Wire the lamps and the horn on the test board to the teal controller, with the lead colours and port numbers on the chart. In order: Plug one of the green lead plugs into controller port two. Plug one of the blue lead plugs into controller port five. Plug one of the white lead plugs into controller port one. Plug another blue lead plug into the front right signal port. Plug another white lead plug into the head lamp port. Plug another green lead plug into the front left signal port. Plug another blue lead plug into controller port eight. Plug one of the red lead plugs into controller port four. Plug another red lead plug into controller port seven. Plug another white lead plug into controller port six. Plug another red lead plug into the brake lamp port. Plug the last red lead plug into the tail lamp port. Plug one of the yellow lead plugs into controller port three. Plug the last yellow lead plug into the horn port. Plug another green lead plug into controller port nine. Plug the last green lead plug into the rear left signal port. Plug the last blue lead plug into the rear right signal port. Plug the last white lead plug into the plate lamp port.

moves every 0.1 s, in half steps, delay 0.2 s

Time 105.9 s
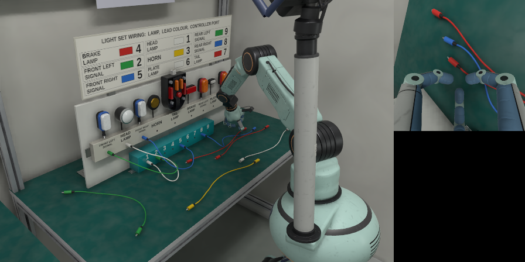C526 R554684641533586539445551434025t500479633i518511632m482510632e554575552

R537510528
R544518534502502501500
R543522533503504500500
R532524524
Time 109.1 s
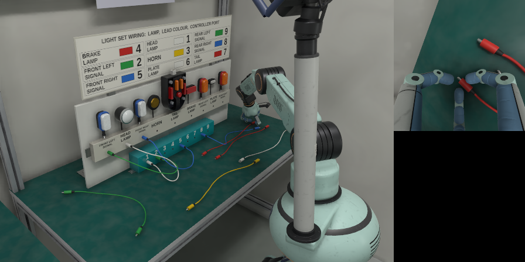C526 R580689669533586540446552434025t500480632i519510633m482510633e569598566

R451486465
R471496479
hold
R500500500
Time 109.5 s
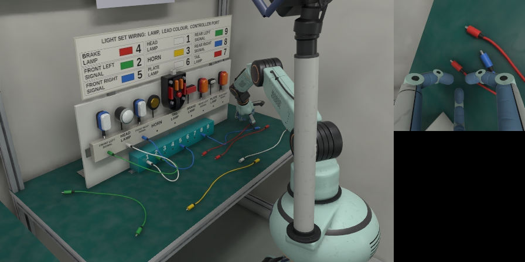C526 R570684662533585540446552434025t500480632i518510633m482510633e564588562

hold
R500498500
R498488493
R493476484500500503500
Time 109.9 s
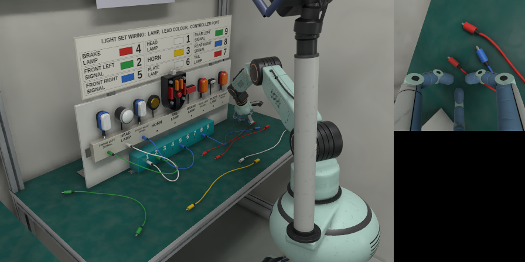C526 R569684661533586540446552434025t500480632i518510633m482510633e563588562

R479468462495508509500
R470470439489520517500
R461476421485530524500
R455480410482538532500
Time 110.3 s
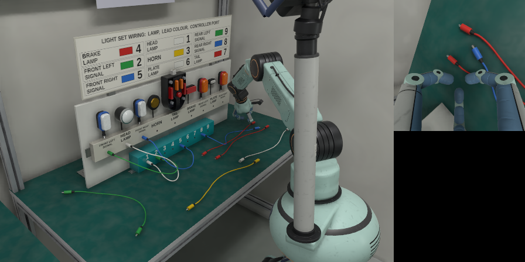C526 R566680657531587538442549435025t500480632i518510633m482510633e562582559

R453484406478542533500
R454490408475544534500
R455494410472544534500
R456496412472544534500
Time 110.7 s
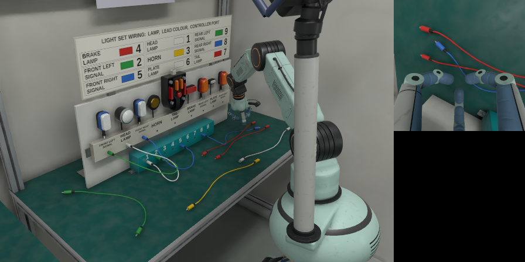C526 R557675638519596520419527449025t500480632i518510633m482510633e561570552

R456500412469544531500
R458504413469542529500
R458506416466542529500
R456510415464542527500
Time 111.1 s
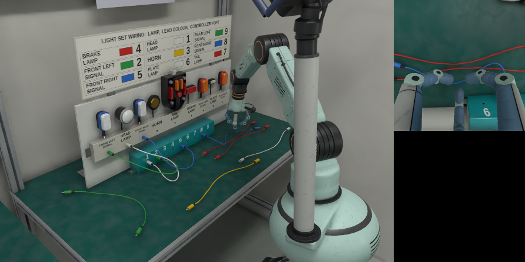C526 R548674620501600501404501473025t500480632i518510633m482510633e563563548

R457514417462538523500
R458518419462534521500
R463526428469526516500
R469530443475516511500
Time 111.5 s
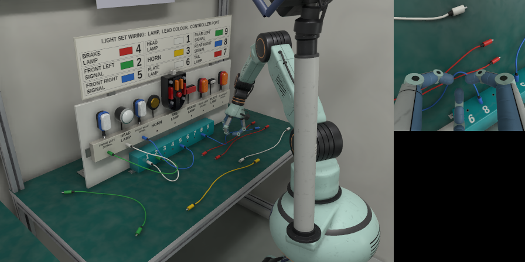C526 R536676598476594477403478510025t500480632i518510633m482510633e564562547

R477530462482506506500
R487526479490500502500
R495514491496498499500
hold
